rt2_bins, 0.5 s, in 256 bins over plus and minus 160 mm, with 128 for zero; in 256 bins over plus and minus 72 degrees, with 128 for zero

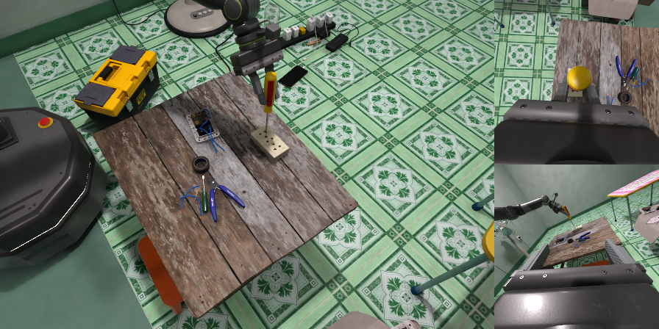R 617 50 558, -9 99 -7, 94 6 -34, 110. L 475 701 528, 58 -3 -82, -5 -100 0, 27. Camera 880 339 1080, -43 31 -85, 59 81 0

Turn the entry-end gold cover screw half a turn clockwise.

0 128 128 128 128 128 128 0 128 127 128 128 128 173 255
